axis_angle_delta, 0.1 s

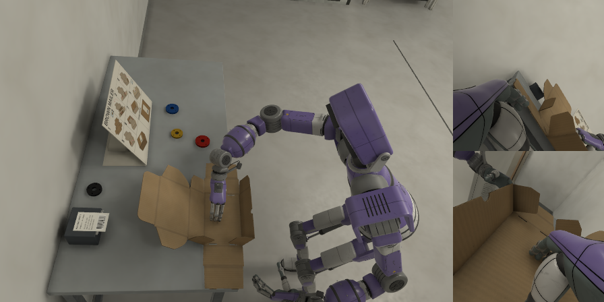R 554 -38 796, 2 1 -100, 5 100 2, 96, tips 15 -12 123, 21 106 124, 4 107 126, -13 107 121. L 370 233 782, 46 -88 10, -88 -47 -4, 93, tips 15 8 124, 21 -101 125, 4 -101 125, -12 -102 122. Base. Camera 684 690 2054, -11 -63 -77, -99 4 11

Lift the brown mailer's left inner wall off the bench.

right position: -0.4 -0.4 -1.4; rotation: -0.93 0.36 0.11 3.2; gripper: 8.8; thumb: 0.0 0.0 0.0; index: 0.0 0.0 0.0; middle: 0.3 -1.2 0.2; ring: -0.1 -0.1 0.0
left position: 3.7 -0.3 -2.3; rotation: -0.87 0.13 0.48 3.3; thumb: 0.0 0.0 0.0; index: 0.0 0.1 0.0; middle: 0.0 0.0 0.0; ring: 0.0 0.0 0.0
base: 0.0 0.0 0.0
